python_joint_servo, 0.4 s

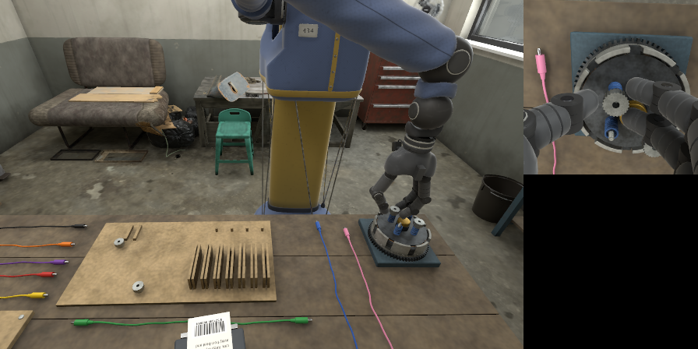R joints 103 4 -115 98 -64 9 93, 688 148 112, 1 1 -100, -1 100 1, 22, tips 0 -23 177, 15 23 178, -15 22 178. Torso joints 733. Base. Camera 1228 -190 579, -82 -1 -57, -2 100 1
arm.servo_j([1.796, 0.070, -2.010, 1.715, -1.119, 0.153, 1.626])
arm.gripper.move(0.022)
arm.move_thumb(0.000, -0.023, 0.177)
arm.move_index(0.015, 0.023, 0.178)
arm.move_middle(-0.015, 0.022, 0.178)
torso.move(0.733)
base.move(0.000, 0.000, 0.000)

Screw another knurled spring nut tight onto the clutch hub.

arm.servo_j([1.869, 0.029, -2.108, 1.719, -1.009, 0.209, 0.871])
arm.move_thumb(0.000, -0.022, 0.177)
arm.move_index(0.015, 0.022, 0.178)
arm.move_middle(-0.015, 0.021, 0.178)
